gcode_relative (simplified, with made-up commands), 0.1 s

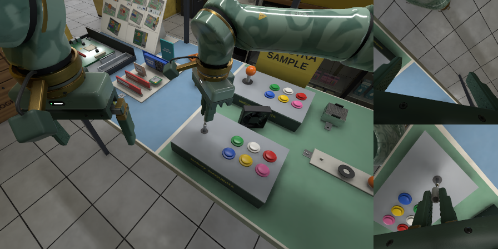R 476 -51 127, 0 0 -100, 94 34 0, 13. L 350 161 201, 0 0 -100, 0 100 0, 110. Base. Camera 165 1 464, 63 0 -77, 0 -100 0

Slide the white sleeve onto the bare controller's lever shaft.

T1 G91 G1 X0.7 Y0.1 Z-0.6 A0.0 B0.0 C0.0 S9.4
